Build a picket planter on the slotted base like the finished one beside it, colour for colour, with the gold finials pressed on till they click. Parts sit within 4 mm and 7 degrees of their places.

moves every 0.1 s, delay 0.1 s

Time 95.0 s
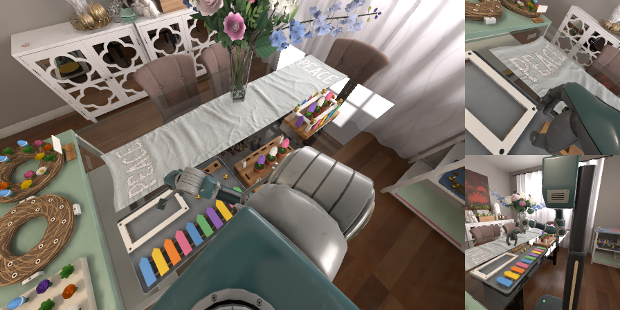C561 R435662299489599489425499566036t515521625i524572625m506572625r490540566l478539560e538634272 E454560

R467510456504509499500e473503504
R473512457504508500500e474502506
R480513460503508500500e477500505
R488514465502507499500e483500495
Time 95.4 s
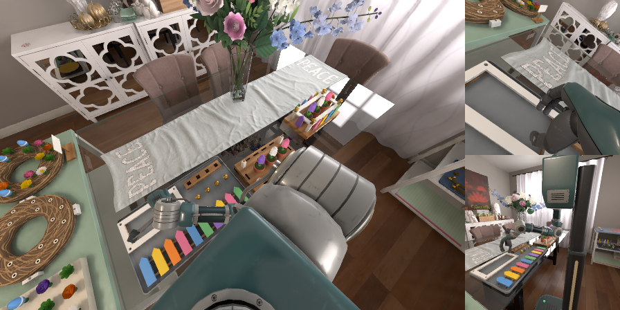C560 R424666282489599495433496574036t515521625i524572625m506572625r490540566l478539560e528635274 E454560

R494514470502505499500
R500514475502504500500
R504512481502503500500
R504507490501502500500
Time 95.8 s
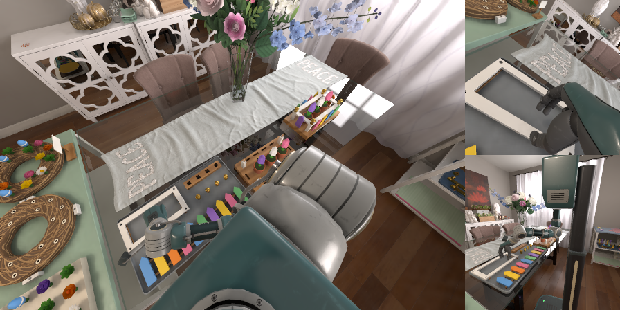C560 R423672272490599499438495578036t515521625i524572625m506572625r490540566l478539560e525635268 E454560

R502503496
hold
hold
hold
hold
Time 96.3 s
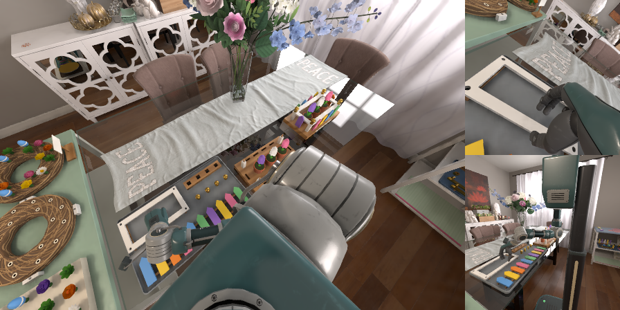C560 R423673271490599499439495579036t515521625i524572625m506572625r490540566l478539560e526635267 E454560

R500500500
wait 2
R501502499
R501511499
R501520499500500501500
R501522499
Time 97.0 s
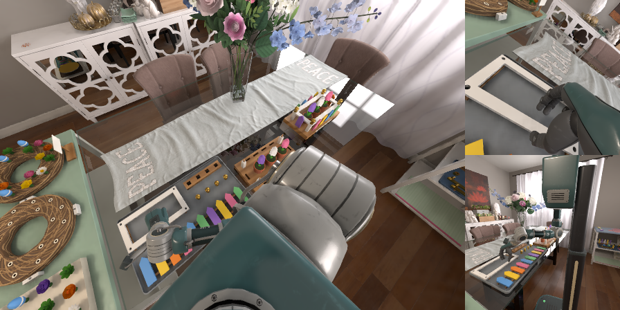C560 R423676271490599499439495579036t515521625i524572625m506572625r490540566l478539560e526635267 E454560

R501517499
R500510499
hold
hold
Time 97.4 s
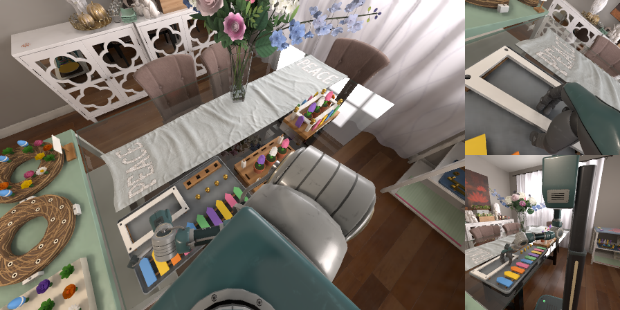C560 R423682271489599499439494579036t515521625i524572625m506572625r490540566l478539560e527635267 E454560

hold
Rt500506500i500495500m500496501
hold
Rt500506500i500495500m500495500
Rt500505500i500495500m500494500
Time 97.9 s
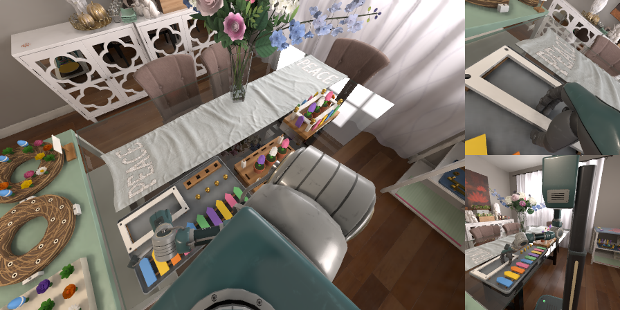C560 R423682271489599499439494579027t515526625i524568625m506569626r490540566l478539560e527635267 E454560

Rt500505500i500495500m500494500
Rt500505500i500495500m500495500
Rt500501499i500499499m500499499
Rt501510497i499496499m500496498r500500498l501500499
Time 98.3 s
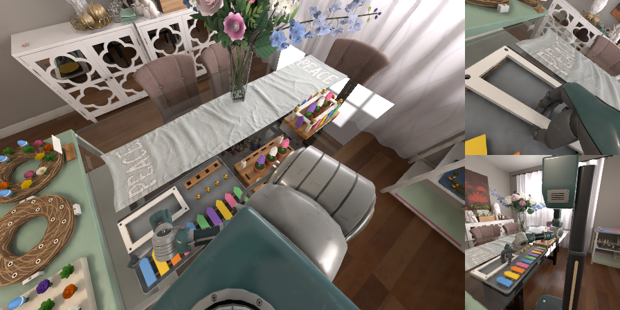C560 R423682271489599499439494579021t515528625i524564625m506564626r490540566l478539560e527635267 E454560

Rt502519493i499492497m499492496r500500497l501500497
Rt502524492i498489497m499489496
R500493500t502522492m499489495r500500497l501500497
R500481500r500500497l501500497
R498471508e497500508
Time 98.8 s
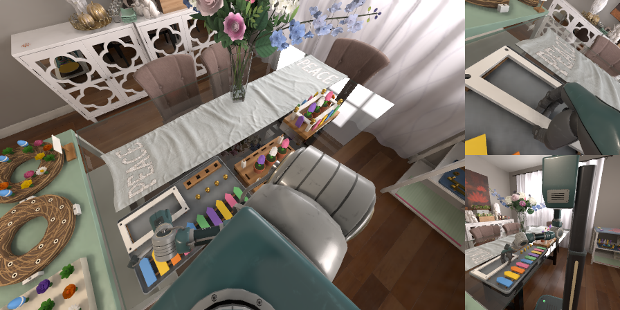C560 R423680271489599499439494579018t515531624i523564625m506564625r490540563l479539557e527635267 E454560

R495466521t502521493i499488496r500500497l500500498
R495463534r500500497l500500498
R500462540e495498532
R508463541r500501498l500501498e500496539
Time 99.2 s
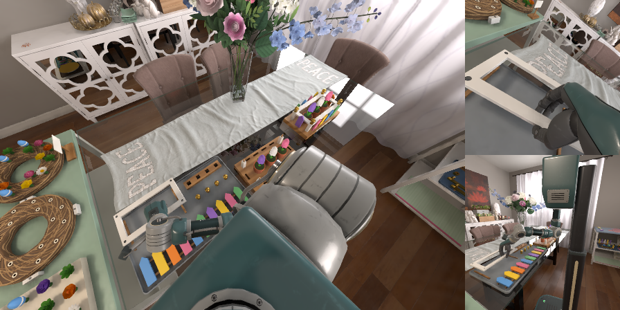C560 R422666281489599499439494579018t515531624i524564625m506564625r490540559l479539554e524635276 E454560

R515464541e507496531
R521466539500501500500e513496523
R526468538r499501499l500501499
R530471537
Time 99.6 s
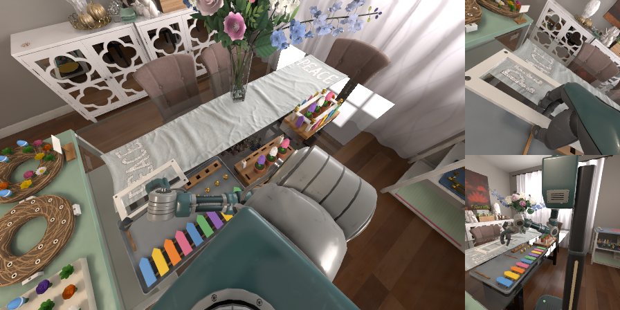C561 R429651298489599498439494579018t515531624i524564625m506563625r491541558l479540552e529633287 E454560

R534474536
R537476534r500501499l500501499
R539477533500501499500
R541478532e537483523
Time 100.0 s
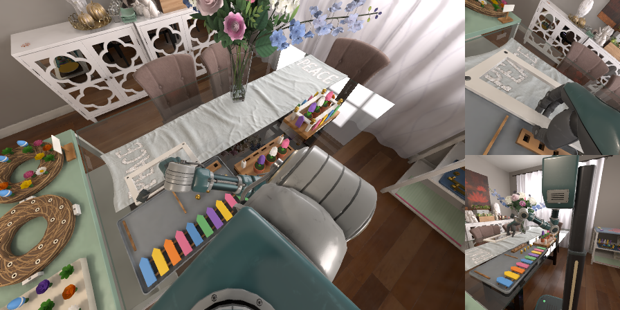C561 R443641314489599499439494579018t515531624i524564625m506564625r490542557l478541551e541629296 E454560

R542480530e542480521
R544481529e547477517
R546483528500501500500e550474512
R547485527
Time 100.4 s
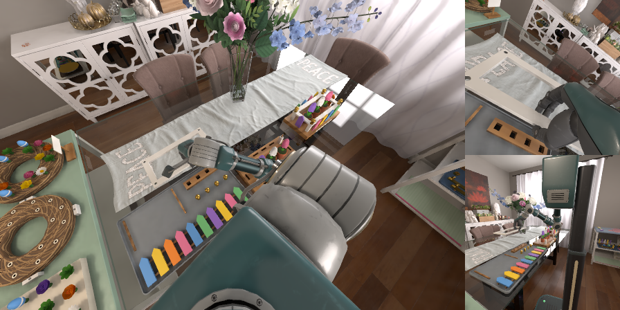C561 R461633326489599498440495580018t515531624i524564625m506563625r490542556l478542551e559620303 E454560

R548486525
R549488523
R550489522
R551490521
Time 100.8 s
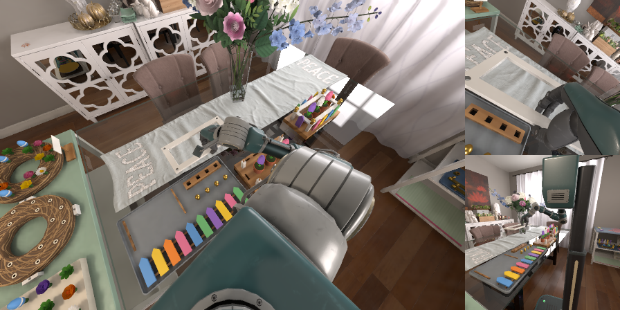C561 R481627337489599498440495580018t515531624i524564625m506563625r490542556l478542551e581605301 E454560

R552491519500501500500
R553494518
R554496517
R555499514
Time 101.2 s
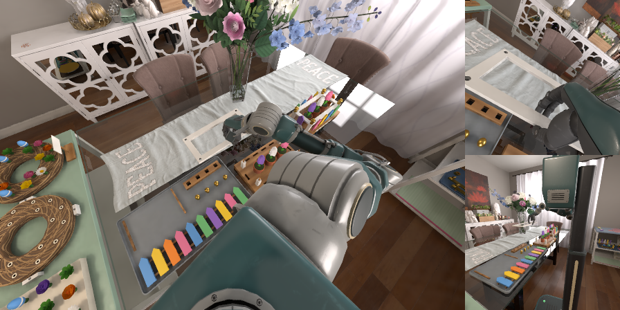C561 R503625345489599498441496580018t515531624i524564625m506563625r490542556l478542551e595596286 E454560

R555501512501501499500e509499454
R555504508e497513453
R555508504e489520455
R554513499e489516458
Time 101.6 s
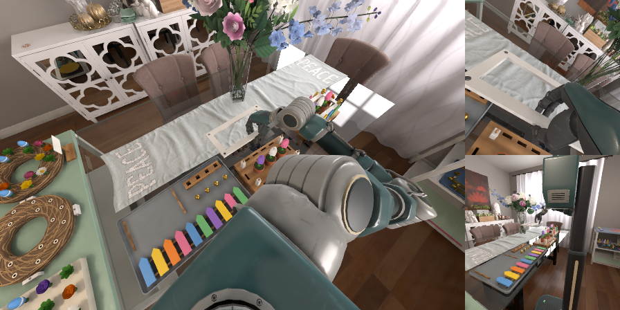C561 R526626350490599499441495581018t515531624i524564625m506563625r490542556l478542551e595599266 E454560

R552517495500501500500e487514462
R548522489e485513463
R542526482e486507463
R535529477e487503463
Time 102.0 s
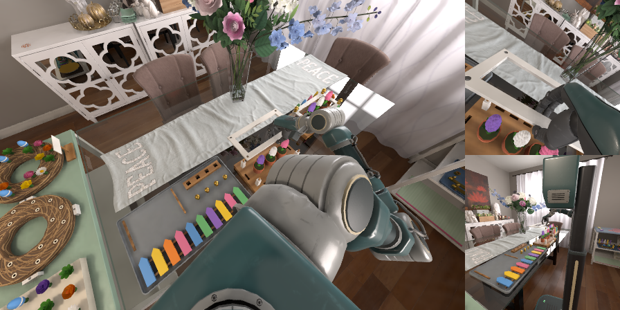C561 R548633347489599499442495582018t515531624i524564625m506563625r490542556l478542551e589603250 E454560

R527530474e484505466
R516531479e484507475
R506532489
R500530498
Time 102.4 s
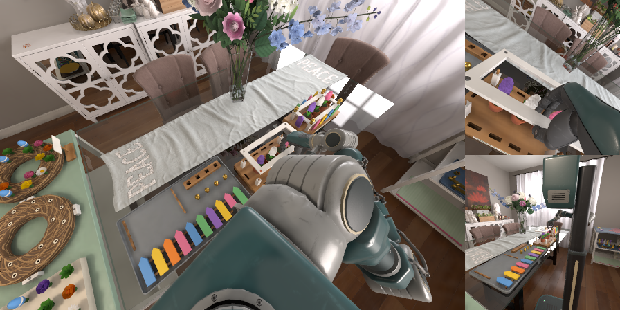C560 R558646338490599499442495582018t515531624i524564625m506563625r490542556l478542551e583606239 E454560

R499525501
R498517500
hold
hold
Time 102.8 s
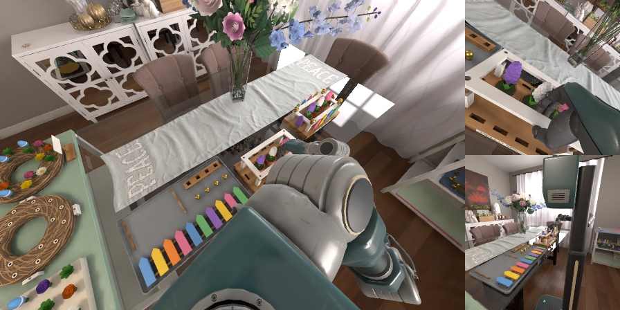C561 R558656338490599498442495582018t515531624i524564625m506563625r490542556l478542551e581608239 E454560

R499499500
hold
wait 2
R498499501
hold
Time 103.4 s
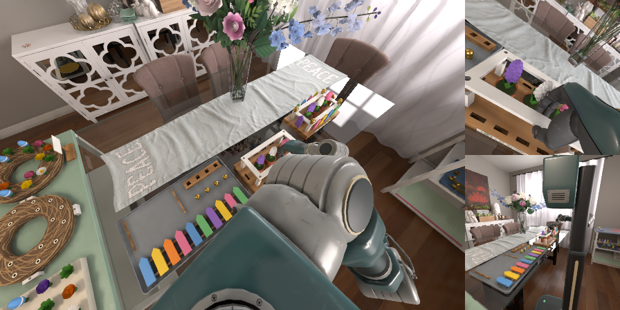C560 R558656338490600499442495582018t515531624i524564625m506563625r490542556l478542551e581608239 E454560

hold
hold
R499504499501500503500
R500507499502500506500
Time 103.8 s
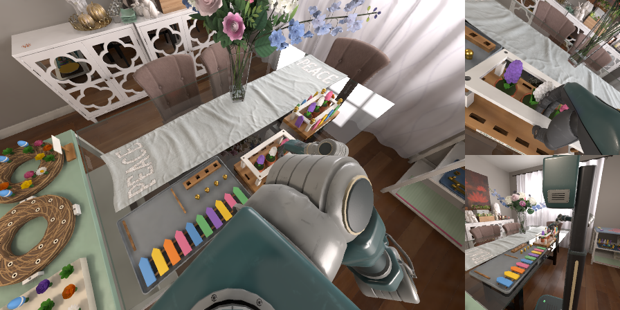C560 R558656338489599499442494581018t515531624i524564625m506563625r490542556l478542551e580608239 E454560

R500506499t501521493i498487496m500490496r500501499
R500503500501500502500
hold
hold
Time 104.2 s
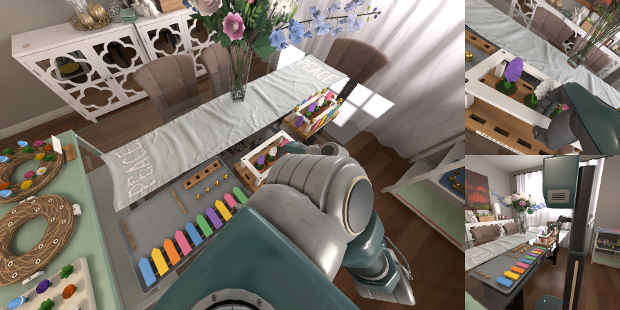C560 R558658338485599500443491581018t514531624i524563625m506564625r490543556l478542551e579609238 E454560

R498500499
hold
hold
R499498500499503500500
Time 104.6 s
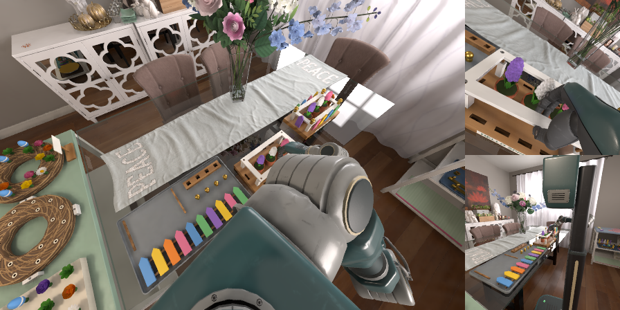C560 R558658338484599500443491581018t514531624i524563625m506564625r490543556l478542551e579609238 E454560

R498498500499505500500
R498499500499504500500t504521493
R498501500
hold
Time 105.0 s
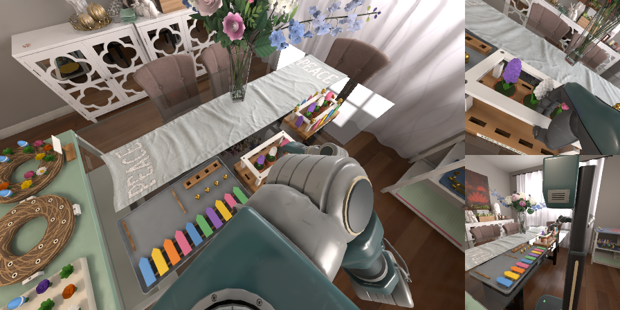C560 R558658338484599500447492584018t514531624i524563625m506564625r490543556l478542551e579609238 E454560

hold
hold
R499498500501499500500
R499497500501498500500
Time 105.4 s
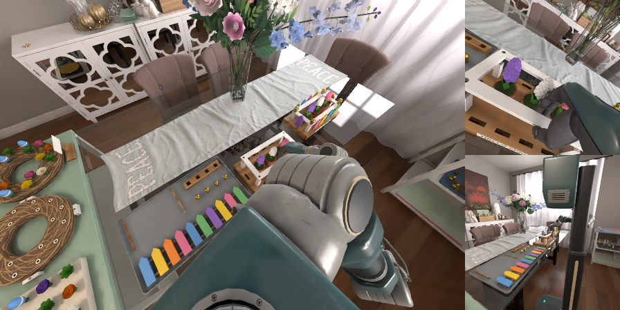C560 R558658338484599500446491584018t515531624i524563625m506563625r490543556l478542551e578609238 E454560

R499498500500498500500
R499501500
hold
hold
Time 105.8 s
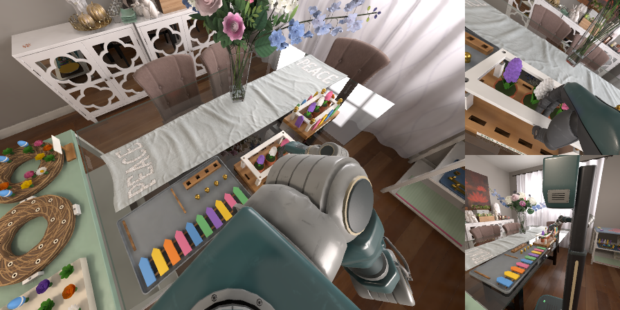C561 R558658338484599500445492583018t515531624i524563625m506563625r490543556l478542551e579609238 E454560

hold
R498500500
R498501500
R499502500
R499503500
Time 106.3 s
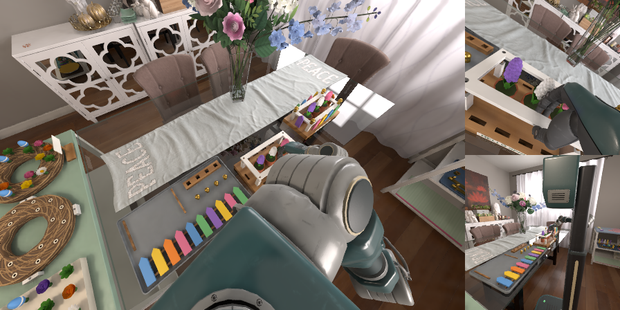C560 R558659338484599500445492583018t515531624i524563625m506563625r490543556l478542551e579609238 E454560

R499505500
R499506500
R499504500
hold
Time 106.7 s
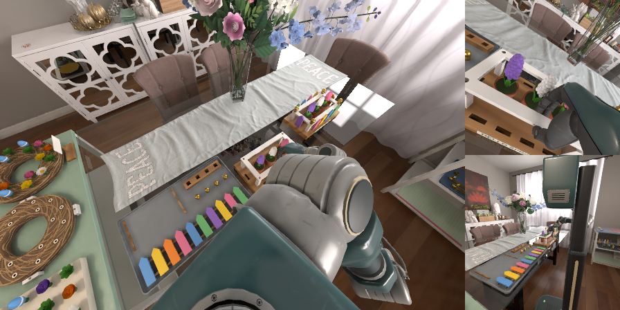C560 R558661338484599500445492583018t515531624i524563625m506563625r490543556l478542551e578610238 E454560

hold
R499502500
R499505499
R499506499
R498506500
